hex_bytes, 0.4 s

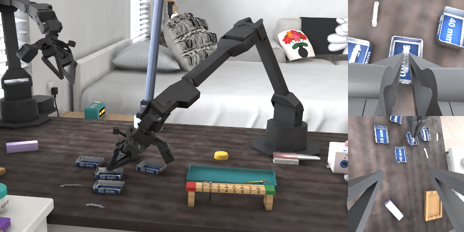R -302 258 1319, 36 82 -45, -24 -39 -89, 66. L -153 457 1150, -61 79 -2, -4 -1 100, 7. Camera 1203, 1 26 96, 100 -2 0

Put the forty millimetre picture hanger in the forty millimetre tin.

800800800800800800000A84A0A76A72997F961F6C
